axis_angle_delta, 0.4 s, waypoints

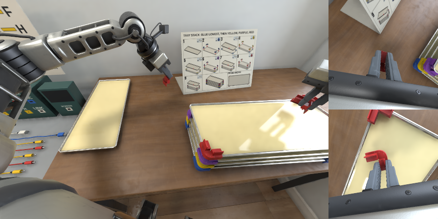R 499 -324 1040, 20 -11 -97, -51 -86 0, 12. L 541 138 1042, 42 -39 -82, -69 -72 -1, 12. Base. Camera 117 24 1281, 67 21 -71, 29 -96 0

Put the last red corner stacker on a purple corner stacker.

right position: -5.9 -8.7 -0.1; rotation: 0.00 0.01 -1.00 28.0; gripper: 0.0
left position: -7.2 -9.6 -0.1; rotation: 0.00 0.02 -1.00 18.2; gripper: 0.0
base: 0.0 0.0 0.0
